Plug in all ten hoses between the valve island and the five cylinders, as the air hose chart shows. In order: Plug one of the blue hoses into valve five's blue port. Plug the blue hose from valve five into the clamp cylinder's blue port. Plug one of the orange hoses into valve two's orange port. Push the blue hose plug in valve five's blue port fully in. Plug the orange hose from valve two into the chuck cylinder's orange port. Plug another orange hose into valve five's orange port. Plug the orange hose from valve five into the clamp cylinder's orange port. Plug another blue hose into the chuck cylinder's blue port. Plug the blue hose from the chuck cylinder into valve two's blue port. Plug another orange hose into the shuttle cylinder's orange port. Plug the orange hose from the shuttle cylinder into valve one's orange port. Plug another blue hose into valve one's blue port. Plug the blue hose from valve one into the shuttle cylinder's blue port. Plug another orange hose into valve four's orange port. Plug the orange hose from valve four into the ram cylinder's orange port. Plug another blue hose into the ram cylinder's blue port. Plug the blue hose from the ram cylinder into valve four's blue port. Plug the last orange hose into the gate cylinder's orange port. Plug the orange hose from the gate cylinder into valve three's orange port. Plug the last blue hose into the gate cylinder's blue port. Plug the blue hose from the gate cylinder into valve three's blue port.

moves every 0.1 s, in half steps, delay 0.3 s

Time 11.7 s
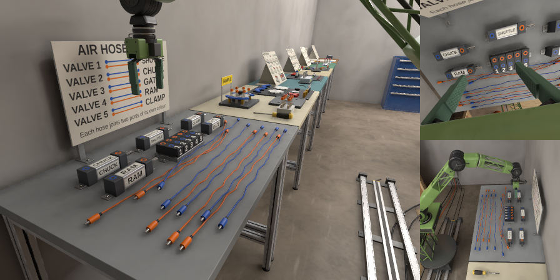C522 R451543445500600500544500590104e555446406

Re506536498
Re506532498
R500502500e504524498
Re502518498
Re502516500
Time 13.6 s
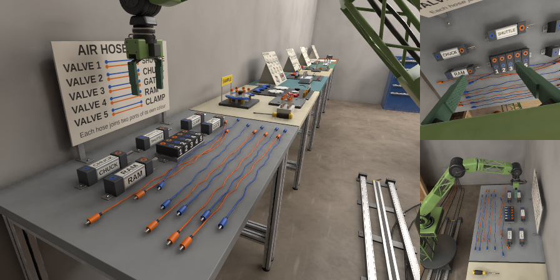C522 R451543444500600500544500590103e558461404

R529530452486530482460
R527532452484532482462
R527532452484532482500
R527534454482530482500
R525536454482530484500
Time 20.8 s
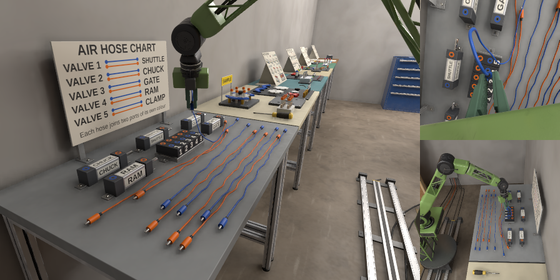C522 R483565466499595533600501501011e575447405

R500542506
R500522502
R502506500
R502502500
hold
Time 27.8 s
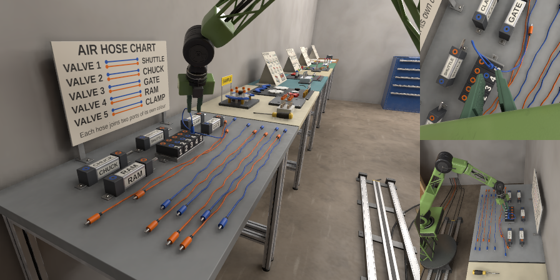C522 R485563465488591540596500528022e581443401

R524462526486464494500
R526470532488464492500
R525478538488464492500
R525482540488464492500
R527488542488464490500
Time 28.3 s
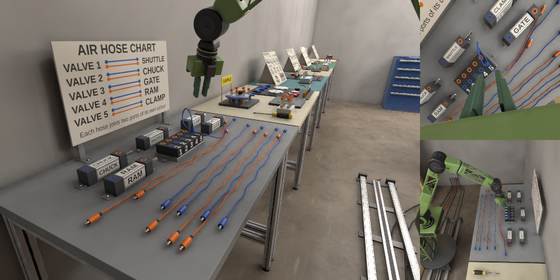C522 R491553471483596524582500558022e591438406

R525494544490464488500
R527500546492464488500
R527502546492464488500
R527502546492466488500
R525508546494466488500
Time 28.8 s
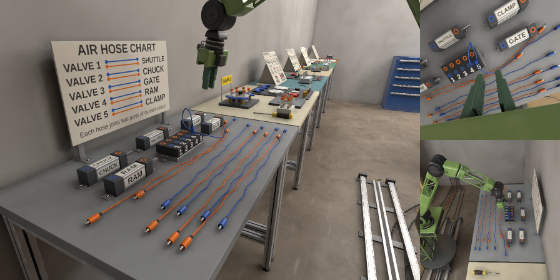C522 R497550481486599510561500579022e593440414

R525510546494464488500
R525510546494464486500
R525512546496466486500
R523516546498466486500
R525516546498464486500
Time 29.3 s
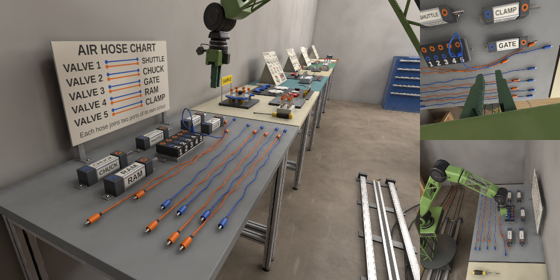C522 R504551493496600501532501595022e591445424

R525518546500464484500
R523520546500464484500
R523520544502464486500
R523524546502466486500
R523522544504466486500
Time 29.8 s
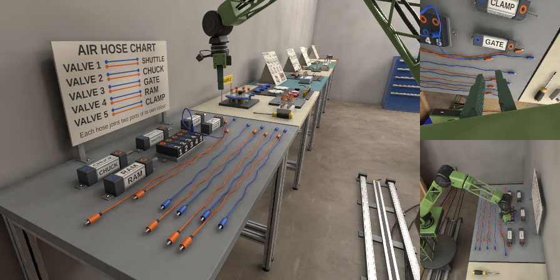C522 R510555506509600500500500600022e587452434

R521526544504464486500
R521528542504464486500
R521528542506466486500
R519532542508466486500
R519532540508464486500
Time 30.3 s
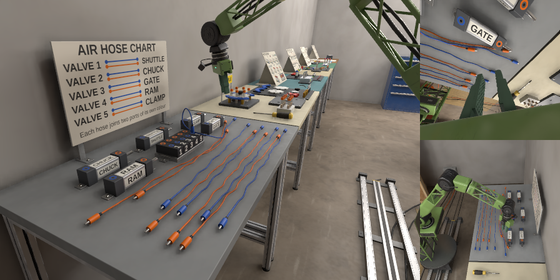C522 R517562518520598507467500595022e584457440

R517536538508464488500
R517538536510464490500
R516540532510464490500
R514542528512464490500
R512544526512466490500
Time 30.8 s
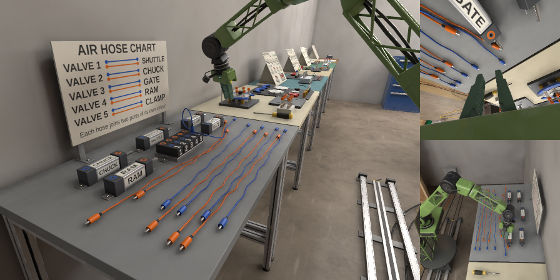C522 R522572529527593523436500577022e581462444

R510546522512466490500
R506542516510470492500
R504530508508478496500
R502518504506488498500
R500510504502494500500
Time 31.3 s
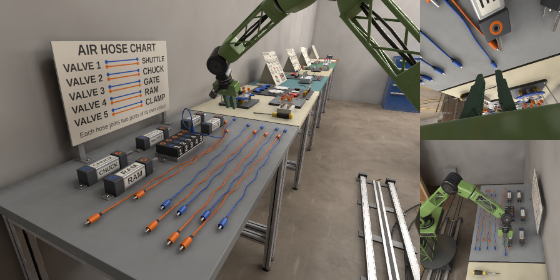C522 R525582536526588539417501556022e580463445

hold
R502500500500500500500
hold
hold
R508510518508496496500
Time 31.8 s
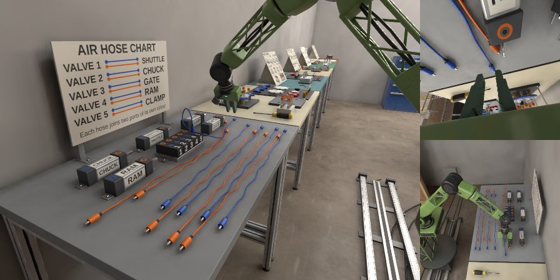C522 R525586537524587543412500548022e580464445

R515520536514490492500
R517532544518488490500
R517534542520488490500
R514536532516492492500
R510532520510496496500
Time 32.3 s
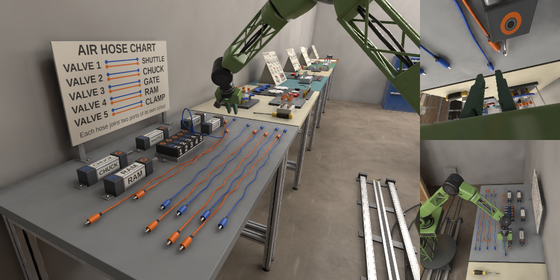C522 R527589542525583550410500544022e579465447

R504522508
R502518502
R500512500
R500506500
R500502500
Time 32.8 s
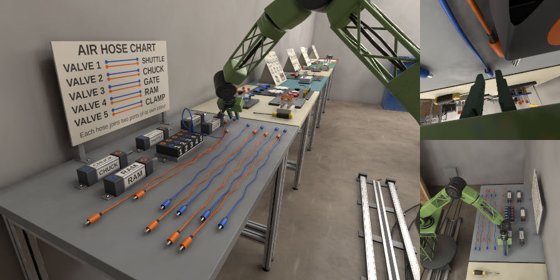C522 R530597547526576559408500540022e576471451

R500502500500500500478
hold
hold
hold
hold
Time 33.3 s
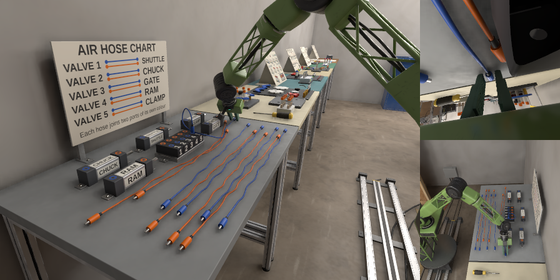C522 R530598547526576559408500540012e575471451

hold
hold
hold
R500478500498504500500
R500456502498510502500
R498432502496520504500
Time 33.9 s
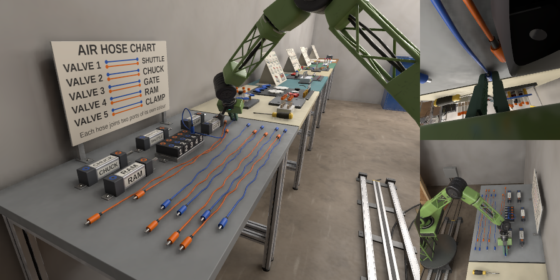C522 R530598547526576559408500540011e575471451

R496420504492530504500
R492410504490536506500
R488410506490538508500
R482412510488536508500
R478412512488534510500
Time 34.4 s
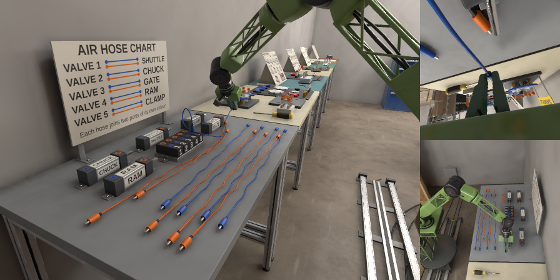C522 R529580548534580549418499558011e578467450

R474410512488534512500
R470410510488534514500
R464414511488532518500
R458416509488532520500
R450418507488530522500
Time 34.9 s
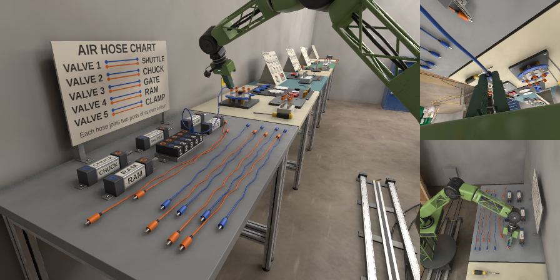C522 R524558550538588530439500579011e578470453

R442422501490528522500
R436430491490528524500
R428442479490528526500
R424464465492526530500
R423484449492524532500
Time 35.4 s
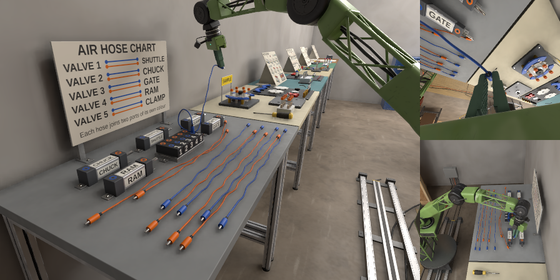C522 R509534551524597509465500594011e574481462

R431506437494522532500
R439530435494520534500
R449544433496518536500
R457550435495518536500
R463558439498518536500
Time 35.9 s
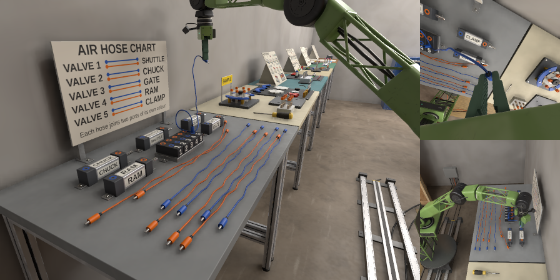C522 R490532537498600500485500599011e574476456

R469562446499516538500
R473564450499514538500
R475568454499512538500
R479568460501512538500
R482566466501510536500
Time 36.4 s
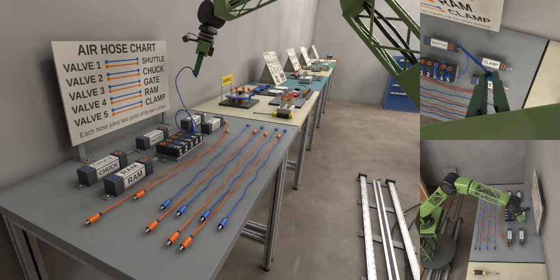C522 R480547522465594500500500600011e584460444

R486558474502508532500
R488550482502506526500
R490544486504506522500
R490544488504506520500
R492542490502504520500
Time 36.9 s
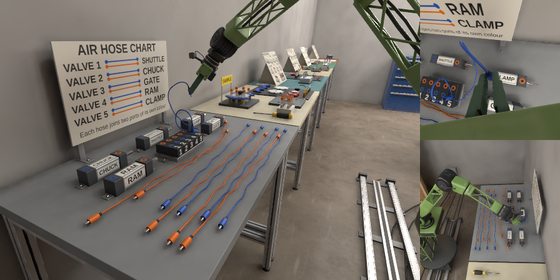C522 R476561514440580504507500600011e587456441

R492538492502504520500
R490538494502504518500
R490540494502502514500
R490548498
R490542500
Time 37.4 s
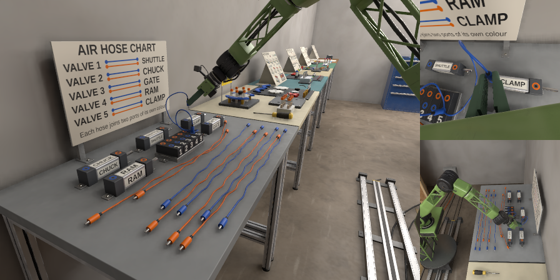C522 R473573511426567509512500599011e585458443

R494526498
hold
R500502500
hold
hold
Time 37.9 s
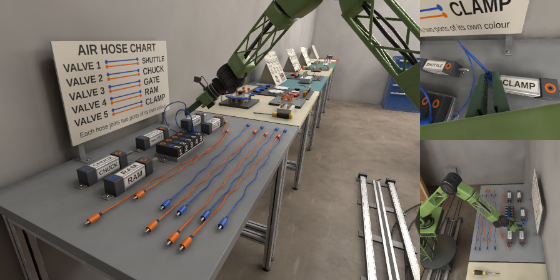C522 R471581511424564510512500599011e581462446

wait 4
R500508500
R498514500
R498518500
R500516500
R500518500
R500522500
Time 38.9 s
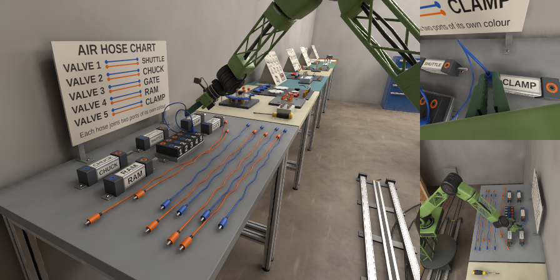C522 R470583511424564509512500599011e580464447

R500524500
R500526500
hold
hold
R500508500
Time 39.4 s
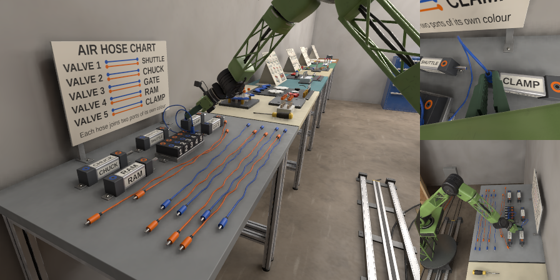C522 R471586511423563510512500599011e579465448

R500500500
R500498500
hold
hold
hold
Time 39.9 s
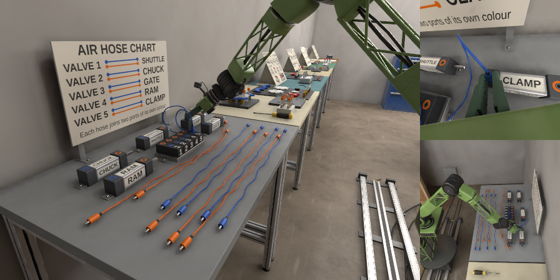C522 R471586511424564509512500599011e579465447

R500498500500500500510
R500498500500500500508
hold
hold
R502500500
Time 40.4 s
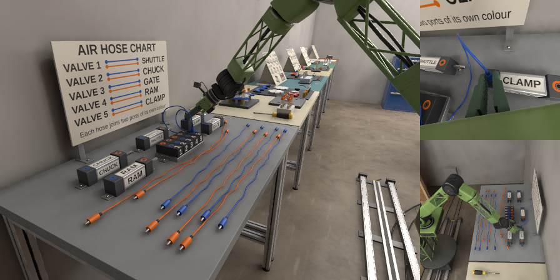C522 R470586511424565509512500599015e579465447

R510494500
R518484498
R530466496500496496500
R536456494500490492500
R534460494498486486500
R526470492498482482500
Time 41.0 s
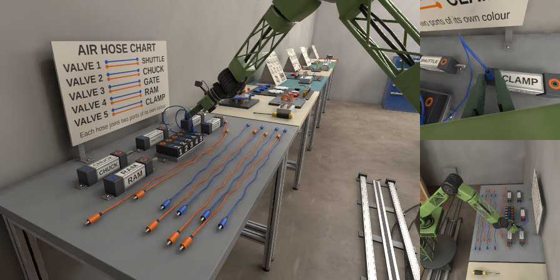C522 R472584511424564509512500599019e581463447

R522478494498480480503
R526474494500478478500
R528472496502476476500
R532470494502472474500
R534472494502472474500
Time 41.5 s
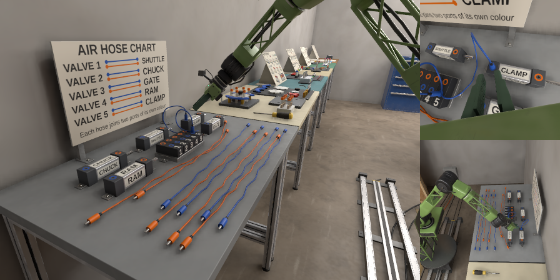C522 R480575509432573499499500600020e588457444

R536472495506472472500
R538472495508472472500
R538474493508472474500
R540476495508472474500
R542478493510470474500
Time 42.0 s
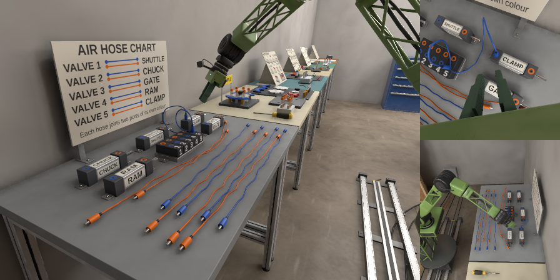C522 R490566507455589488472499596022e590455443

R544484493512470474500
R544498491512470476500
R542514491514472476500
R534528492516472478500
R526536494516470478500
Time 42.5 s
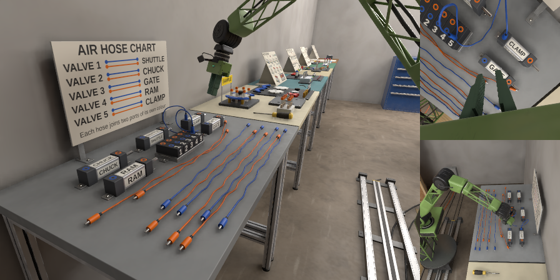C522 R501561506478597488451499587022e590453440

R520544498518472478500
R516548500520472480500
R514544498520472482500
R512544502520472482500
R510546502522472482500
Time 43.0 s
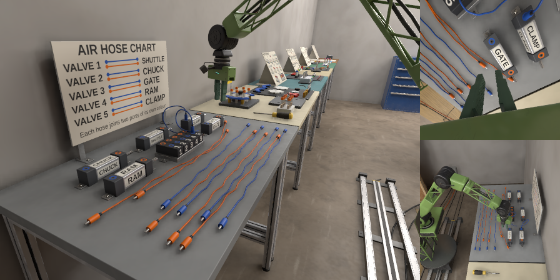C522 R509568505499600499430500571022e587453436

R508544504524472484500
R508544504524472486500
R508544506524472488500
R508538506522476490500
R504528504516482492500
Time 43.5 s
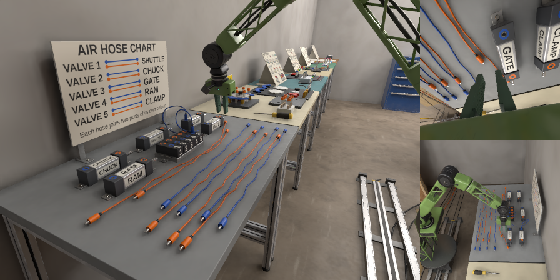C522 R513581506513597523412500548022e580455432

R502516504510488496500
R502508504506494498500
hold
hold
hold
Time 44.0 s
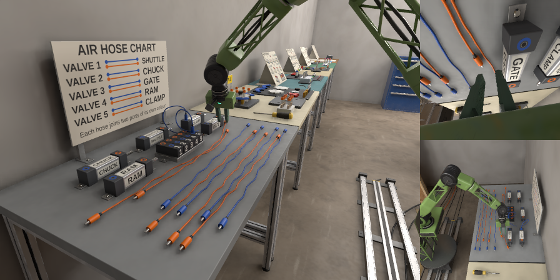C522 R514589507514591539405500532022e577457430

R500500500
hold
R500502506502496500492
R500506520506488498500
R502516528510480498500
R500530522510476498500
R500534512510478498500
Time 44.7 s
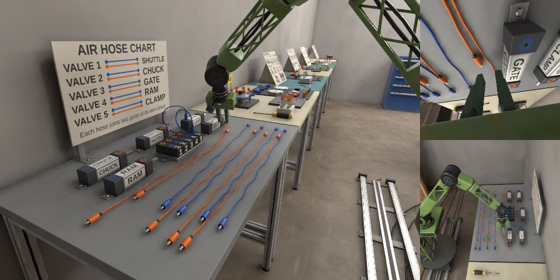C522 R514589508513590541405500530014e576457431

R498534504506486500500
R500528500502492500500
R500520500
R504514500
R514506498
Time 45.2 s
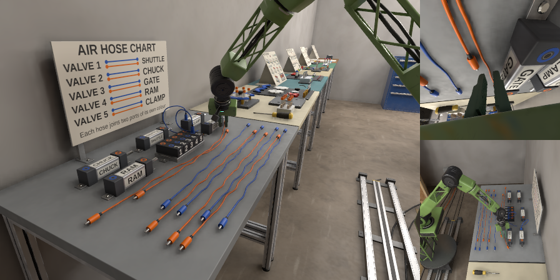C522 R514596512507587549401500514014e575459433

R532500496
R554500493
R568500491
R570500491
R556496493
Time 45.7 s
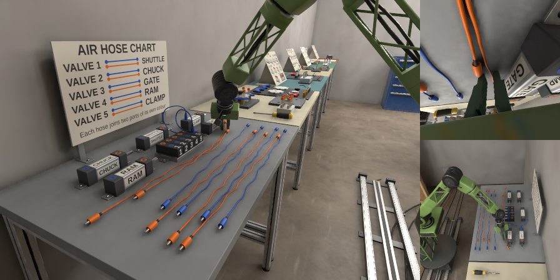C522 R517599512506587549401500513014e576459433

R526486498
R504474508504504500500
R498464522510512498500
R496460532514518496500
R493464540518520496500
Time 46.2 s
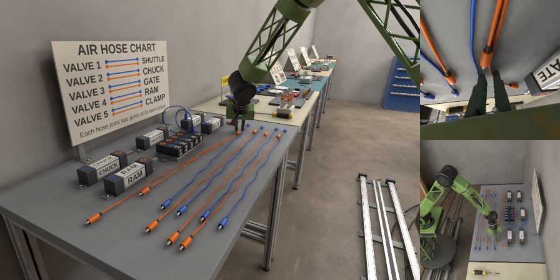C522 R531597510506587550401500513014e584453432

R493470540518518496508
R494480532514514496500
R496484522510510496500
R498492514506506498500
R500498506
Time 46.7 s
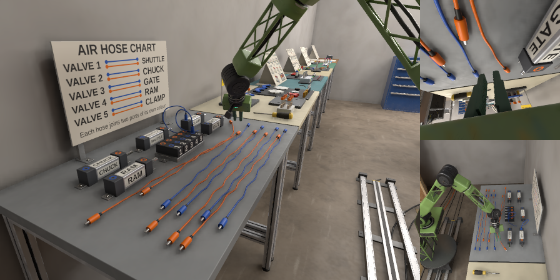C522 R530589519516580558404499527015e582454432

R500500502
hold
hold
hold
R496504512508492496500
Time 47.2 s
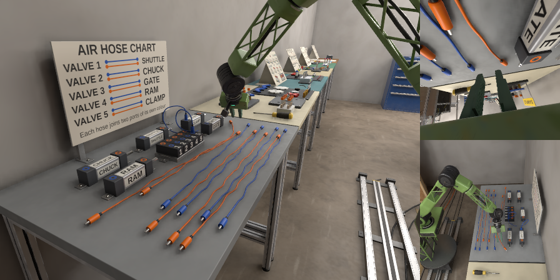C522 R530587522520577561405499531022e581455433

R492506524516482494500
R488508532520474494500
R486506534522470496500
R484508534524470496500
R484512532524470498500
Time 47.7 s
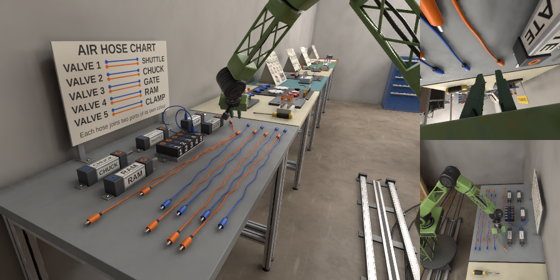C522 R528588526515570570402500521022e579457434

R486514530524470498500
R486516528524472500500
R488522522516480502500
R494522518508488502500
R498522512504496500500
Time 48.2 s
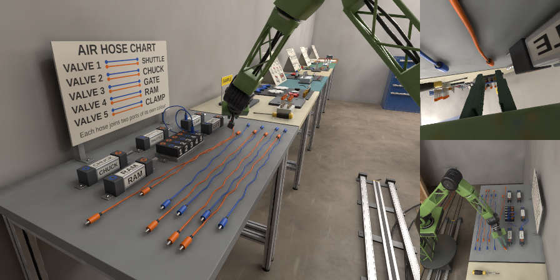C522 R524591534495554584400501494022e577462439

R498520504
R498510500
R500504500
hold
R500502500500500500478
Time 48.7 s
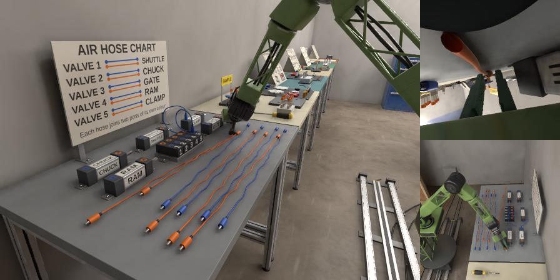C522 R523596537491550586401501489022e575466443

hold
hold
hold
hold
hold
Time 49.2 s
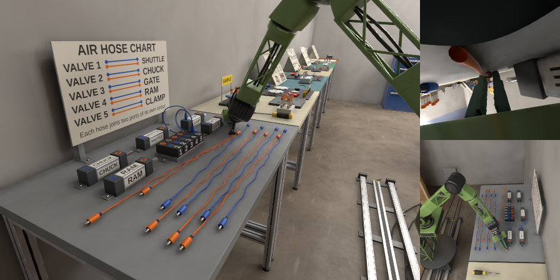C522 R523596537491550586401500489012e575466443

hold
hold
R500478498498502500500
R498456498496504500500
R496438496490512500500
R494436494484518498500
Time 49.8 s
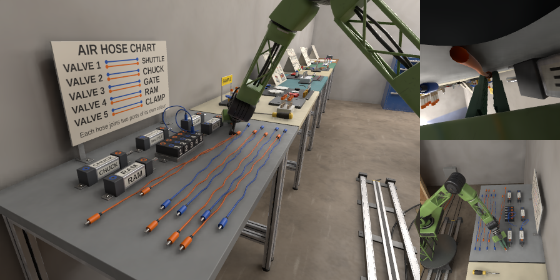C522 R523595537491550586401500490011e575465443

R490432492482520500500
R488434490482520500500
R484438488482520500500
R480436484482522502500
R476432478480524504500
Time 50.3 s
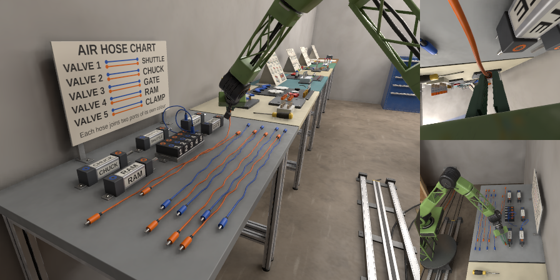C522 R521578535504561579400500504011e581456435

R470432474480524504500
R466428470478526506500
R459428463476528506500
R455428457476530508500
R451432453476530510500
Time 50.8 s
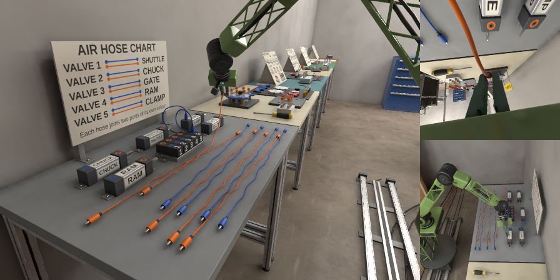C522 R514560529517575564403500526011e582452429

R451438451476528510500
R447440447478528510500
R445442443480530512500
R445446439480530514500
R445452437480530516500
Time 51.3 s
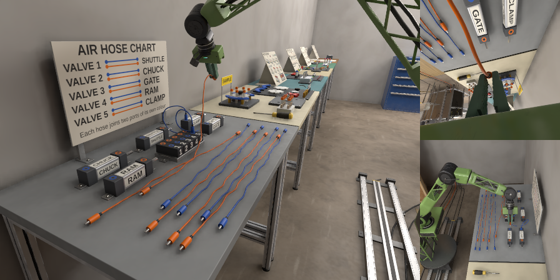C522 R501542516524588541413500550011e577454427

R443458435480530516500
R441464431482530518500
R443468429482530518500
R445472425482530518500
R443482423484530520500
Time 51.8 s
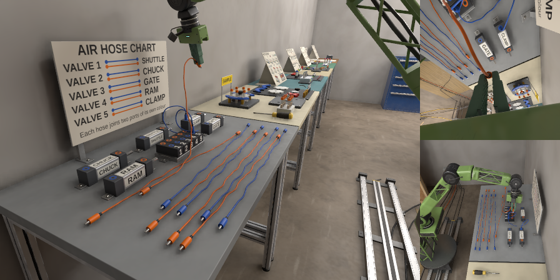C522 R485529499519596519429500571011e571458425

R445492417486530522500
R449500415486530522500
R455516415488530522500
R461534417490530522500
R471550424490532524500
